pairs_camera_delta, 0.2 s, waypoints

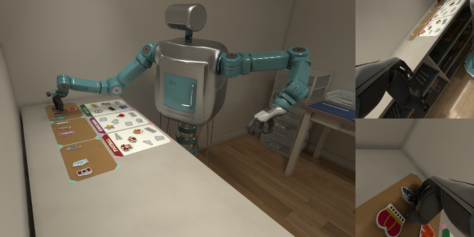R -715 -49 1293, -7 91 41, -71 -34 62, 13, tips 17 28 106, 18 68 107, 6 44 70. L 330 70 875, -7 91 42, 94 -8 32, 28, tips 16 -17 107, 16 -76 107, 6 -44 75. Base. Camera 535, 7 -91 -41

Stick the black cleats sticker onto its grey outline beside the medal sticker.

R: position x=+0 y=-1 z=-1 grip=-13 thumb thumb_x=+1 thumb_y=+11 thumb_z=-4 index index_x=+2 index_y=-11 index_z=-4 middle middle_x=+0 middle_y=+0 middle_z=-3 | L: position x=+0 y=+0 z=+0 grip=+1 thumb thumb_x=+0 thumb_y=+0 thumb_z=-1 index index_x=+0 index_y=+0 index_z=+0 middle middle_x=+0 middle_y=+0 middle_z=+0 | base forward=+0 left=+0 turn_left=+0.0
